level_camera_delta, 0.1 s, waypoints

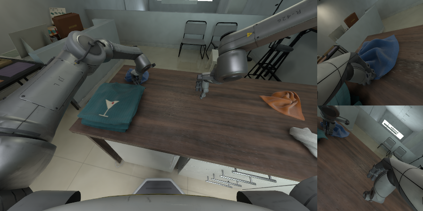R 218 376 418, 0 100 0, 5 0 100, 42, tips 14 22 134, 25 79 136, 7 80 136, -11 80 132. L -155 511 686, 0 100 0, 70 0 -71, 0, tips 19 -55 133, 28 -57 136, 6 -46 131, -11 -51 132. Base. Head 0 49. Camera 1379, 0 75 66, 100 0 0

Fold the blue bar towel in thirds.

R501501500500500500501t500500500m500500499r500500500 L501494502499500500500t504465478i491525487m499504497r500499500 B500500500 E504498
